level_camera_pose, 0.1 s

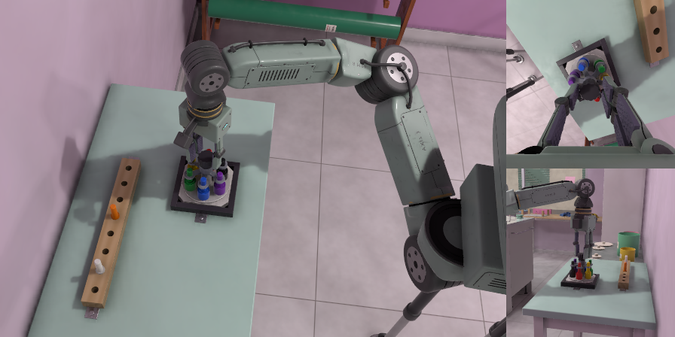R -33 932 673, 0 100 0, -86 0 51, 41. Base. Camera 1054, 5 82 57, 100 -7 0
R492733418500600500414500551041 B500500500

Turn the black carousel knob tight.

R492732418500600501414500551070
